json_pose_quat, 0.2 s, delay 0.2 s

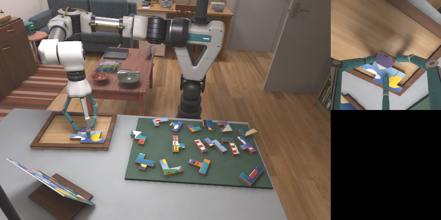R 514 -379 36, 14 6 -99, -21 98 3, 53, tips 0 -33 199, 28 16 200, -28 16 199. Base. Camera 1127 24 615, -81 -13 -58, -18 98 4
{"arm": {"position": [0.514, -0.379, 0.036], "rotation": [0.076, -0.104, 0.991, 0.024], "gripper": 0.053, "thumb": [0.000, -0.033, 0.199], "index": [0.028, 0.016, 0.200], "middle": [-0.028, 0.016, 0.199]}, "base": [0.000, 0.000, 0.000]}

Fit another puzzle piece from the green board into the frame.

{"arm": {"position": [0.510, -0.340, 0.064], "rotation": [0.044, -0.146, 0.988, 0.014], "gripper": 0.041, "thumb": [0.000, -0.027, 0.198], "index": [0.023, 0.013, 0.199], "middle": [-0.023, 0.013, 0.199]}}
